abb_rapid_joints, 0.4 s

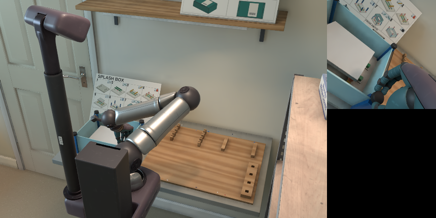R joints 24 72 79 131 -119 83 113, 398 198 165, 0 0 -100, 100 -1 0, 19, tips 15 29 124, 24 62 125, 7 64 125, -10 43 56, -22 42 51. Torso joints 787. Base. Camera -816 -474 1202, 80 30 -53, 35 -94 -1
MoveAbsJ [24.2,72.2,79.4,131.3,-119.1,83.2,113.1], vmax, fine, tool0;
g_MoveTo 18.8;
Set_thumb [15.2,28.9,123.9];
Set_index [24.2,62.0,125.3];
Set_middle [6.7,63.5,125.3];
Set_ring [-10.1,43.2,55.5];
Set_little [-21.9,41.6,50.8];
Set_torso [786.8];
Set_base [0.0,0.0,0.0];

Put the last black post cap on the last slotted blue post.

MoveAbsJ [24.3,72.2,79.1,131.5,-119.4,83.2,113.2], vmax, fine, tool0;
g_MoveTo 4.2;
Set_thumb [15.6,40.8,120.9];
Set_index [22.9,56.4,124.2];
Set_middle [6.5,57.8,123.3];
Set_ring [-10.2,43.5,55.3];
Set_little [-21.4,41.6,50.8];
